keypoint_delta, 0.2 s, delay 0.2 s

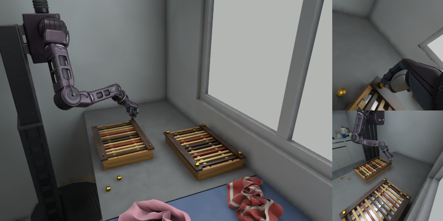R -193 528 1194, 1 100 1, 86 -1 51, 0, tips 12 36 104, 20 40 105, 4 39 104, -8 34 49, -18 34 44. Base. Camera 614, 0 38 92, 100 1 0

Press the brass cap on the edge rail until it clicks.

R500517500499500498499500498t502512495i498495498m500495497r499501499l500501499 B500500500
